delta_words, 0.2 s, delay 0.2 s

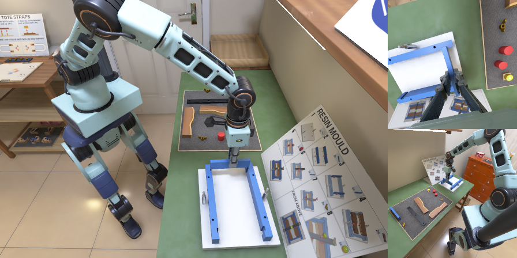R 109 598 452, 1 100 -1, -3 1 100, 11. Base. Camera 709, -3 70 72, 100 4 0

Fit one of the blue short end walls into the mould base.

R right 1 down 8 near 1 tipaway 0 close 11
